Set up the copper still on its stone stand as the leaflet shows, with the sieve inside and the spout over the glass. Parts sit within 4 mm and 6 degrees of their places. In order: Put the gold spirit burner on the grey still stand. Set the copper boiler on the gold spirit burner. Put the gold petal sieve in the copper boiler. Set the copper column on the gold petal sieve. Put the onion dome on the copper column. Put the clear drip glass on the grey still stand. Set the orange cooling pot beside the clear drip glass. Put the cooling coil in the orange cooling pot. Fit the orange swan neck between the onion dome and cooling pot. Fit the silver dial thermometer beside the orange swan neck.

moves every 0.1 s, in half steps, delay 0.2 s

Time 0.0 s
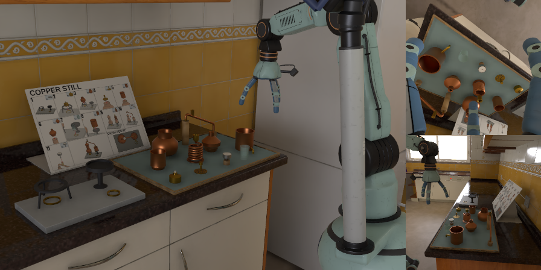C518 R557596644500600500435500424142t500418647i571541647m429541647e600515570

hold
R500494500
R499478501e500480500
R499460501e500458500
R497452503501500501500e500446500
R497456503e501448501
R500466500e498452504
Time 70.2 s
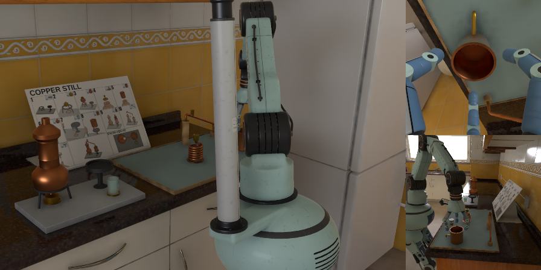C518 R545628684500600500400500509093t500446647i547527647m453527647e541522608

R499532501t500505500i496498500m504498500
R500526500t500505500i496498500m504498500
R500518500t500505500i496497500m504497500
Rt500505500i496497500m504497500
Rt500505500i496497500m504497500
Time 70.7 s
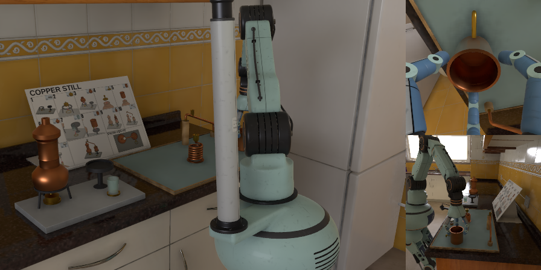C518 R545635684500600500400500509078t500454647i541524647m459524647e541524611

R500500500t500505500i495498500m505498500
Rt500499500i500500499m505498500
Rm505497500
Rt500505499i494496499m505497499
Rt500513497i485491497m513493496
Rt500519496i477487494m520489493
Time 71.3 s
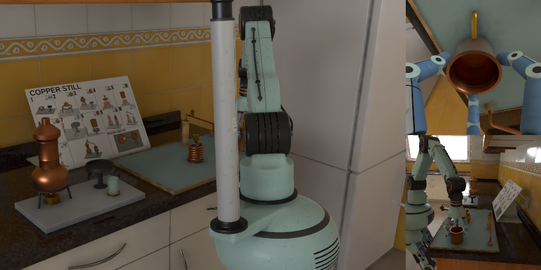C518 R545636684500600500400500509070t500457647i539523646m465520647e541525611

Rt500519495i477487493m521488492
Ri477486493m520488493
R500496500t500517496
R499476499
R494452495500498500500m520489493
R485430486
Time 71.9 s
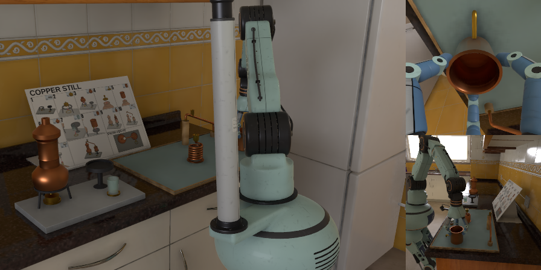C518 R545635684500600500400500509065t500459646i537522646m467519646e541525611

R474420475500496500500
R458422463500494500500
R445430454500494500500
R436442445499494501500
R429454438497494500500
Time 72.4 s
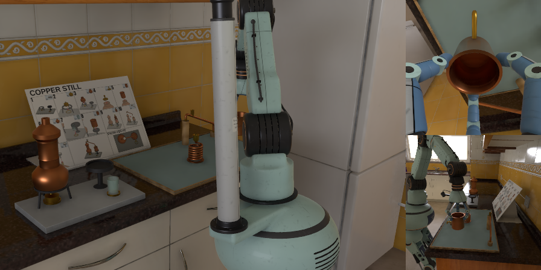C518 R537617677500600501400500505065t500459646i537522646m467519646e539516600

R422464434497492500500
R422472434499492501500
R419478432499492501500
R420486430499492501500
R420490430499492501500
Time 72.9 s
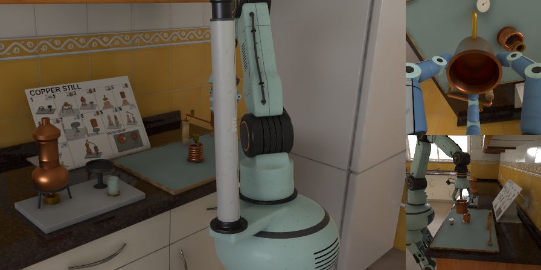C518 R517606660500600501400500499065t500459646i537522646m467519646e533507584

R419492432499492501500
R419496432499492501500
R417498430499492501500
R417502430497492500500m521490494
R417504430497492500500
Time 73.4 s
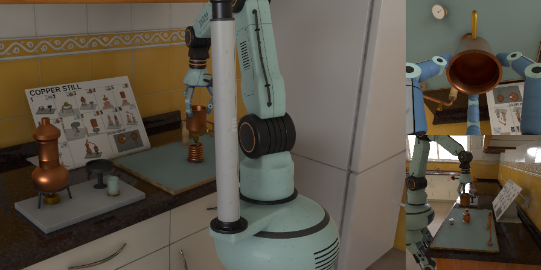C518 R495604641500600501400500491065t500459646i537522646m467519646e530502571

R419504432499492501500
R419504432499490501500
R416506429499490501500
R417508430499492501500
R416508432499494501500
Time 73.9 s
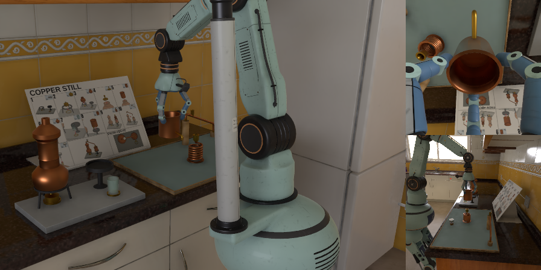C518 R473605621501600500402501483065t500459646i537522646m467520646e527502565

R417506433499494501500
R419506432499494501500
R416506429499494501500
R417506430499494501500
R417508430
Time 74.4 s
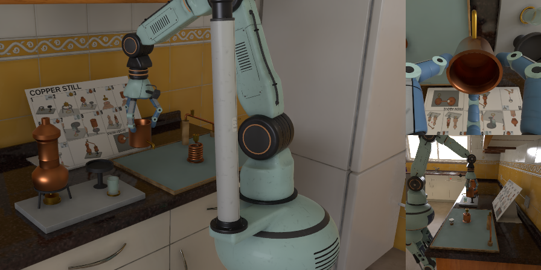C518 R451607602501600500403501477065t500459646i537522646m467520646e519503564

R419510432499496501500
R423512436
R439518451
R458520466
R480514484
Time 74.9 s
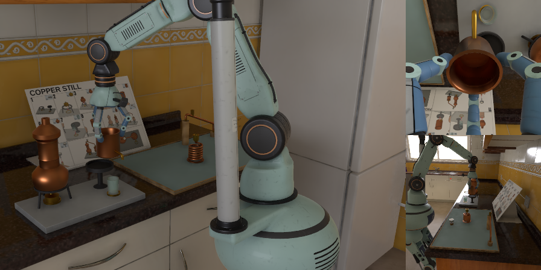C518 R430609584501600500404501473065t500459646i537522646m467520646e506508562

hold
hold
R501498501499500501500
hold
R500500500
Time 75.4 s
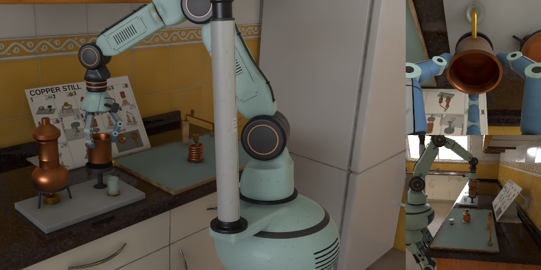C518 R426612580500600500404500473065t500459646i537522646m467520646e502510562

R497506503500502500500
R496512504499506499500
R497514503
R499512501
R501512501
